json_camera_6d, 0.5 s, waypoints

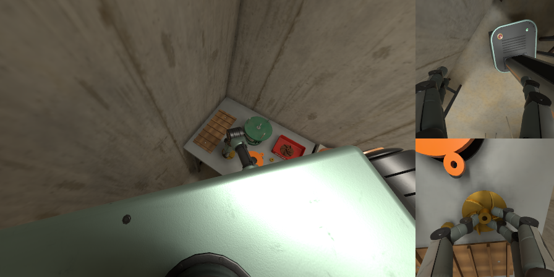R 131 84 882, 0 43 90, -63 70 -34, 13, tips 0 -16 142, 12 19 145, -12 9 145. L -272 450 685, 0 44 90, 100 4 -2, 126, tips 0 75 146, 12 -74 147, -12 -74 147. Base. Camera 867, 0 -44 -90
{"right": {"position": [0.131, 0.084, 0.882], "rotation": [0.774, 0.570, -0.275, -0.633, 0.697, -0.336], "gripper": 0.013, "thumb": [0.000, -0.016, 0.142], "index": [0.012, 0.019, 0.145], "middle": [-0.012, 0.009, 0.145]}, "left": {"position": [-0.272, 0.450, 0.685], "rotation": [0.040, -0.899, 0.436, 0.999, 0.036, -0.016], "gripper": 0.126, "thumb": [0.000, 0.075, 0.146], "index": [0.012, -0.074, 0.147], "middle": [-0.012, -0.074, 0.147]}, "base": [0.000, 0.000, 0.000]}

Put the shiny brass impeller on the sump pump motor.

{"right": {"position": [0.171, 0.022, 0.775], "rotation": [0.774, 0.571, -0.273, -0.633, 0.698, -0.335], "gripper": 0.000, "thumb": [0.000, 0.018, 0.121], "index": [0.012, -0.014, 0.129], "middle": [-0.012, -0.021, 0.127]}, "left": {"position": [-0.272, 0.450, 0.685], "rotation": [0.040, -0.899, 0.436, 0.999, 0.037, -0.015], "gripper": 0.126, "thumb": [0.000, 0.075, 0.145], "index": [0.012, -0.074, 0.147], "middle": [-0.012, -0.074, 0.147]}, "base": [0.000, 0.000, 0.000]}
